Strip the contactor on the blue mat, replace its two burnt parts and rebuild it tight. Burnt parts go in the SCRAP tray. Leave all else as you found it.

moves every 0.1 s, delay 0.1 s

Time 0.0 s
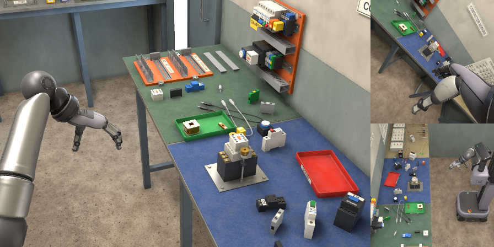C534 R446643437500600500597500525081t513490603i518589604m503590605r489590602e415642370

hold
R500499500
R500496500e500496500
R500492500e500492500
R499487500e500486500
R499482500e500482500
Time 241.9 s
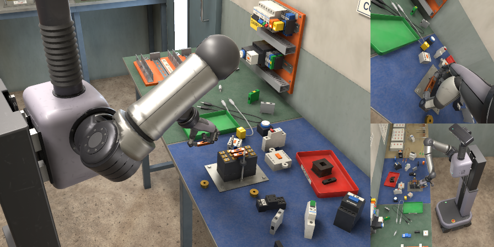C534 R515677485500600500595500533025t513514591i513566591m506537555r492534549e516583430

R539471491m500501498r500501498
R541485490
R538498490
R532506492
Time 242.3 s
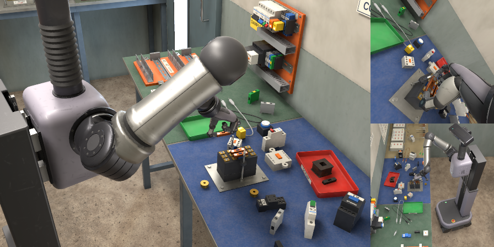C534 R530668482500600500595500533025t513514591i513566591m506538553r492535547e517578415

R520517496r500501500
R509524498
R502520500
R500510500500500499500
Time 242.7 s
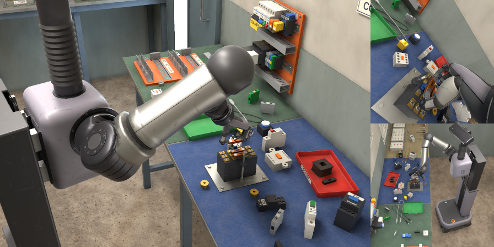C534 R537675480499600500595500533025t513514591i513566591m506538553r492536547e520582413

R499502500
hold
hold
hold
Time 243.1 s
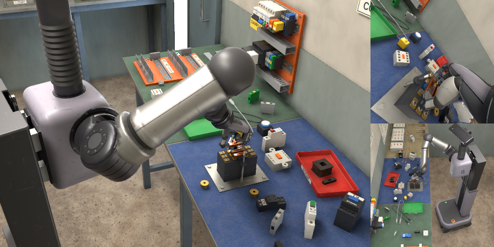C534 R537676480500600500595500533025t513514591i513566591m506538553r492536547e521583415

R499500500
R499501500
R499503500
R499505500
R499506500
R499506500
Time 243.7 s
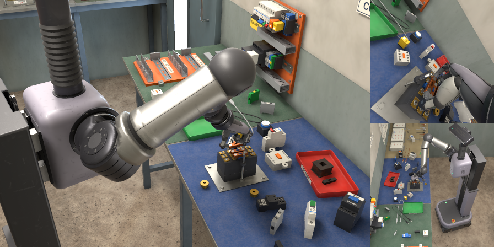C534 R537677480500600500595500533025t513514591i513566591m506538553r492536547e522584415

R499506501
R498505501
hold
R499500500
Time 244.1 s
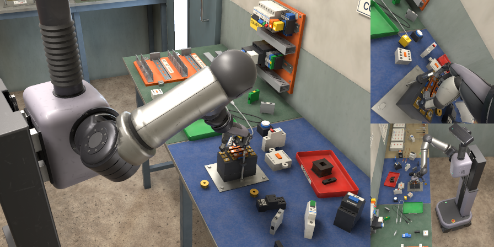C534 R537680480500600500595500533025t513514591i513565591m506538553r492536547e522585416

hold
hold
Rt500503499i500496499
R499499500t499500500i500499500
Rt499499500i500501500
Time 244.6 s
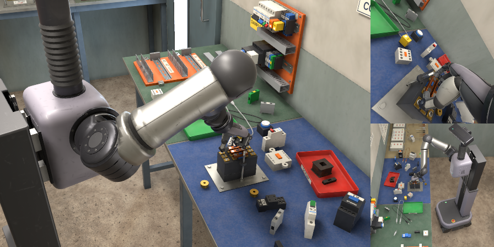C534 R537680480500600500595500533026t513514590i513566591m506538553r492536547e522585416

Rt499497501i500503500
Rt500496501i500503500
hold
Ri500501501m500499503r500499502
R499498501t500499500i500501501m500500505r500499504
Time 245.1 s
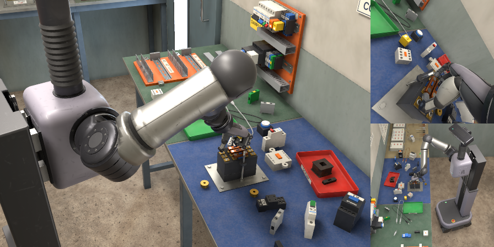C534 R537680480500600500595500533031t513510591i513569591m506538553r492536547e522585416

R499491501m500500505r500499504
R499484501m500500505r500499505
R499479500m500499504r500499504
R499478500m500499503r500499503
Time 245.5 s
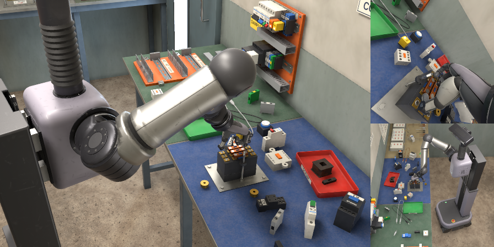C534 R537677480500600500595500533032t513509591i513570592m506537559r492534552e521584415

R499485500r500500502
Rm500500501
hold
hold
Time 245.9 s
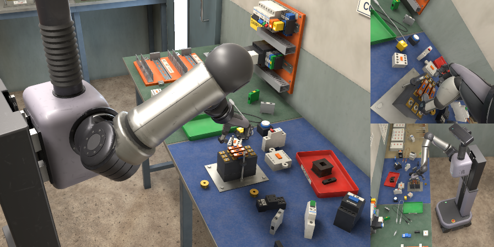C534 R537672480500600500594500533032t513509591i513570592m506536562r492534555e520581413

hold
R499499500
Rt500499501i500501501m500500501
Rt501496506i500505507m499501510
Rt501490511i503512512m498510528
Rt501485510i505514510m499535539
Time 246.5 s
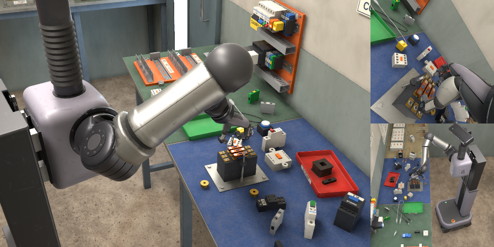C534 R537671480500600500595500533037t514506595i513574597m505536569r492534555e520581413

Rt500486506i506509505m500547531
Rt499491501m502542514
Rt499496500i502503500m502524502
hold
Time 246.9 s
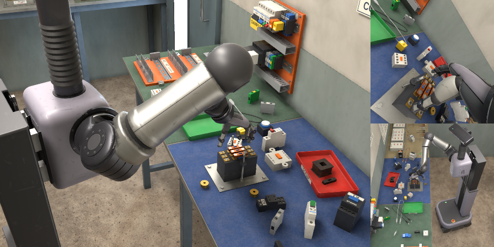C534 R537671480500600500595500533081t514491604i519587605m505584606r492534555e520581413

hold
Rm500501500
R500499501t500503501i501497501m500496500
R510497503t500504501i500495501m500495500
R522496506t500504501m500495500
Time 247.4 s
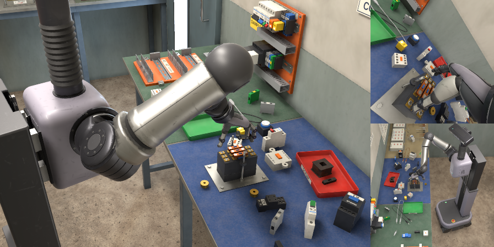C534 R537671480500600500595500533081t513491604i520587605m506587605r492534555e520581413

R536496508t500503501i500497500e507510498
R546498511t500508502i500496501m500496501r500500499
R551503511t499501500i501500500m500499500r500499500
R552508512i500501500r500500501
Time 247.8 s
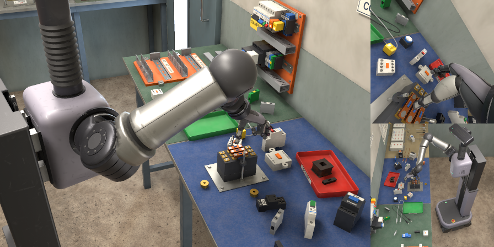C534 R551670483500600500595500533073t513497605i520582606m506582606r492534555e522583413

R547519511r500500501
R542528510500501500500
R533532508
R525529506
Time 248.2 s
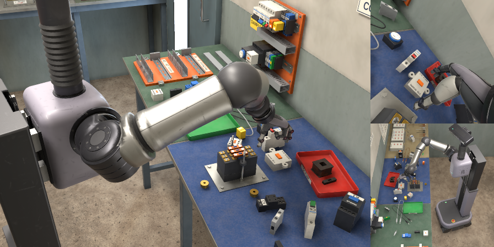C534 R568678487499600500595501532076t512495605i520584606m506583605r492534556e525592417

R514519504500500499500
hold
R500502501
hold
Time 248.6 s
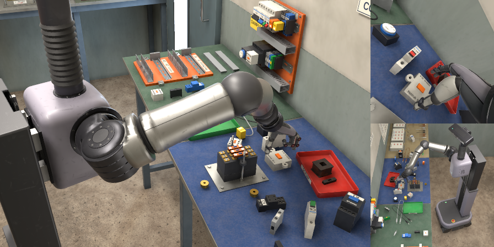C534 R573685488500600500595500532076t512495605i520584606m506583605r492534556e527599421

hold
hold
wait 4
R498509500
R497520500
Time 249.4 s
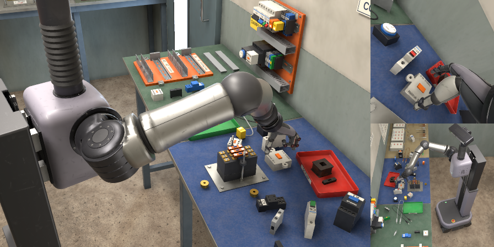C534 R573685488500600500595500532076t512495605i520584606m506583605r492534556e527599422

R497525500
R498522500
R499513500
R499506500
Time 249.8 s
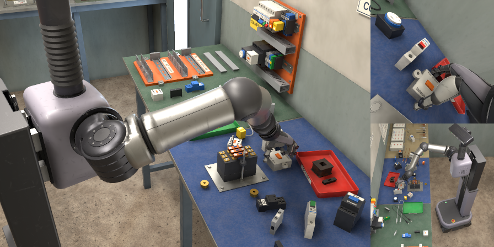C534 R572693488500600500595500532076t512495605i520584606m506583605r492534556e528603424

hold
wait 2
Rt500505500i500496500m500495500
hold
Ri500496500m500495500
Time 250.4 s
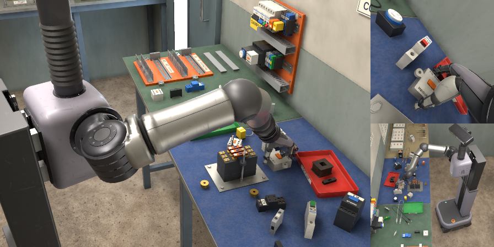C534 R572694488500600500595500532074t512496605i520583606m506582605r492534556e528605424

Rt500504500i500496500m500495500
Rt500504500i500496500m500495500
Rt500504500i500496500m500495500
Rt500504500i500496500m500495500
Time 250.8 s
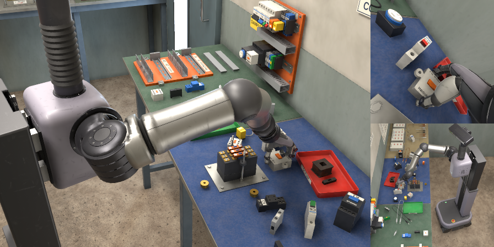C534 R572694488500600500595500532062t512502605i520577606m506575605r492534556e528605424

Rt500499500i500496500m500501500
Ri500496500m500501500
Rt500508500i500498500m500496499r500500499
Rt501518500i500495500m500491499r500500497
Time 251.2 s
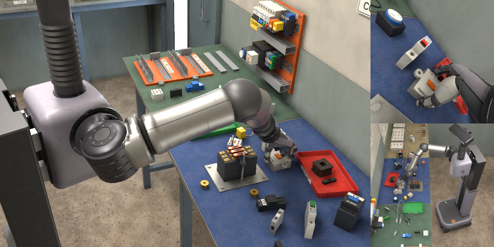C534 R573694488500600500595500532061t512501605i520574606m506575605r492534556e528605424

Rt502525498i499492500m500489499
Ri499491500
Rt501523498i499489500m499488499r500500498
Rm499487498r500500498
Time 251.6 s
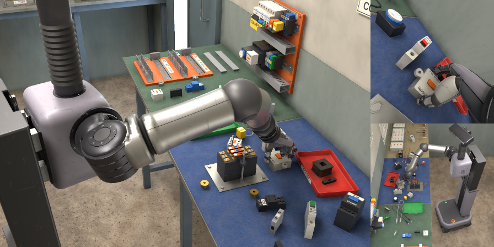C534 R572694488500600500595500532057t513505605i520574606m506574605r492534553e528605424

Rr500500498
hold
Rm500488498r500500498
R498497500
R498493500
R495482499t500522498r500501498
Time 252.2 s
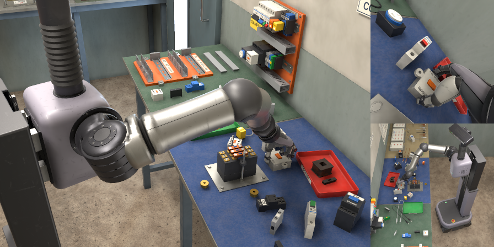C534 R572694488500600500595500532056t513504605i519574606m505573605r492534550e528604424

R489468497
R481456494
R473450491
R466451489r500501499
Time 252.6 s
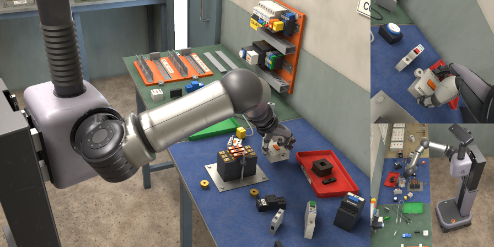C534 R568683487500600500595500532056t512504605i519574606m505574605r492535548e527597421

R460456488e488467474
R456461486
R452466485
R452475484
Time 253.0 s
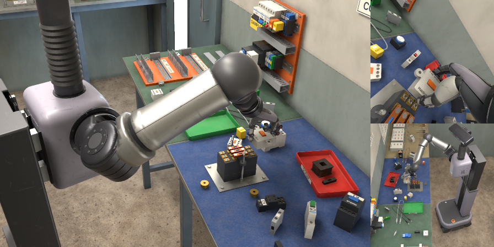C534 R554667482500600500595500532056t512504605i519574606m505574605r492536547e522585412

R454489485
R465504489
R478517494
R490519498
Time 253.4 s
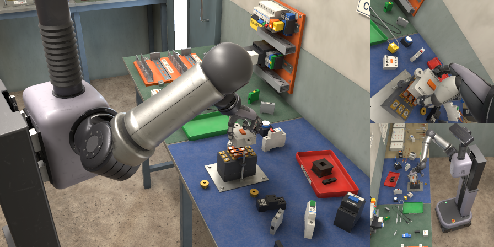C534 R540664477500600500595500532056t512504605i519574606m505574605r492536547e518578406

R496513499
hold
hold
hold
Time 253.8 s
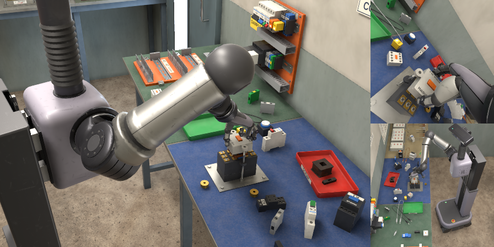C534 R538669476500600500595500532056t512504605i519574606m505574605r492536547e519579408

hold
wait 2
R500499501
hold
hold
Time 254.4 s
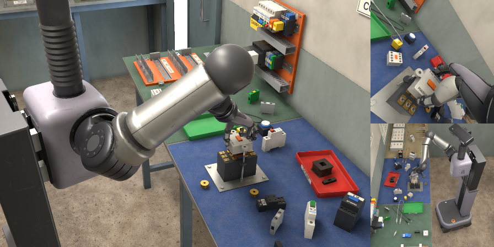C534 R539669476500600500595500532056t512504605i519574606m505574605r492536547e519579408

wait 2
R499500500499499499500
R499501501
R499503501
R499505501
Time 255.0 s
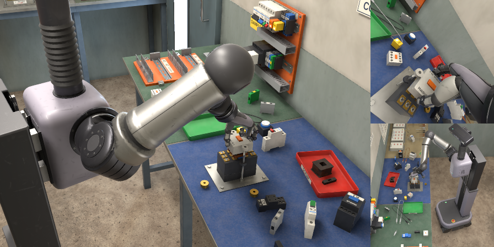C534 R539669476501600499595500532056t512504605i519574606m505574605r492536547e519579409

R499506500
R498506500
R498506500
R499506500
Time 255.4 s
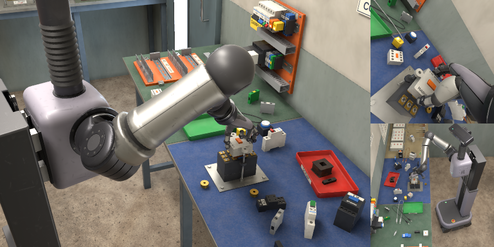C534 R539671476501600499595500533056t512504605i519574606m505574605r492536547e520580410

R499506501
R499506501
R499506500
R499505500
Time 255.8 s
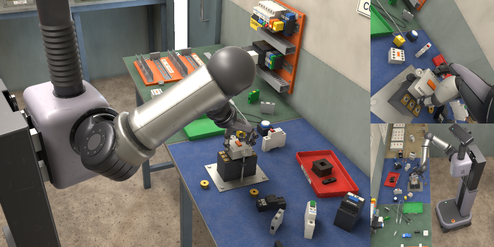C534 R539674477501600499595500533056t512504605i519574606m505574605r492536547e521581411

hold
hold
hold
Rt499520498i500490499m500489498
